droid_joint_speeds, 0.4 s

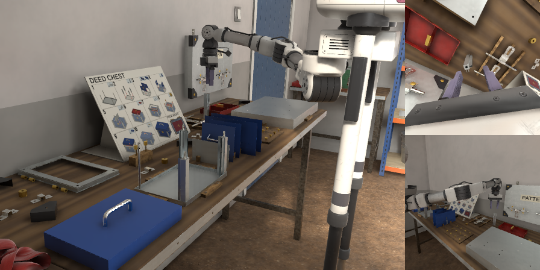R joints 58 102 -86 58 98 -100 -41, 810 -308 177, -1 0 -100, -67 74 0, 48. Torso joints 577. Base. Camera -21 1271 445, 46 -84 -28, -87 -48 2

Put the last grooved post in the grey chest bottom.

[-0.05, 0.00, -0.03, -0.16, 0.00, 0.01, -0.08, 0.57, 0.000, 0.000, 0.000, 0.000]
